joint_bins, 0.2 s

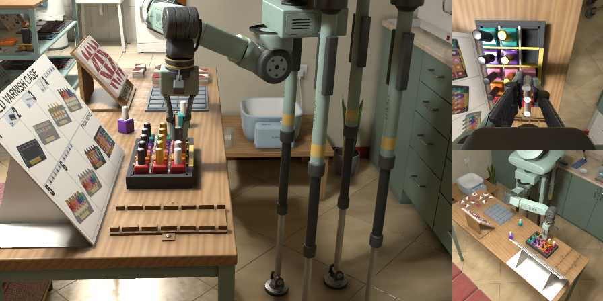R joints -6 115 -86 84 -67 98 12, 573 420 97, 4 -2 -100, -98 17 -4, 15. Torso joints 573. Base. Camera 737 1594 562, -21 -89 -40, -97 23 1

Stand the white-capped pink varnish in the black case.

128 127 127 128 128 127 128 15 128 128 128 128
